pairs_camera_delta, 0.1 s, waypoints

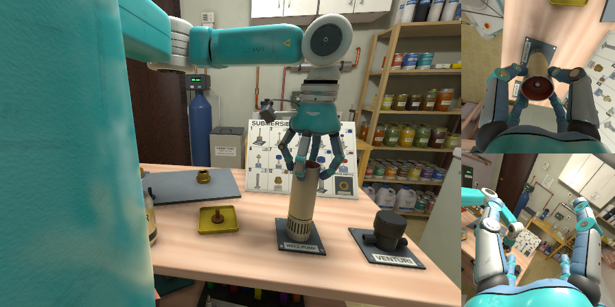R 245 -296 -31, -21 -25 94, 95 18 26, 126, tips 0 -73 123, 72 0 123, 0 72 123, -72 0 123. L 147 30 374, -1 94 33, -81 -21 55, 46, tips 0 29 123, 30 0 124, 0 -30 124, -29 0 123. Base. Head 60 19. Camera 309, 0 -95 -33

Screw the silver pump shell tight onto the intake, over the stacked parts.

R: position x=+0 y=+0 z=+0 | L: position x=+0 y=-1 z=-1 rotation rx=+0.0 ry=+0.2 rz=+0.0 grip=-17 thumb thumb_x=+0 thumb_y=-11 thumb_z=-4 index index_x=-18 index_y=+0 index_z=-6 middle middle_x=+0 middle_y=+18 middle_z=-6 ring ring_x=+16 ring_y=+0 ring_z=-6 | base forward=+0 left=+0 turn_left=+0.0 | head pan=-0.5 tilt=-0.1
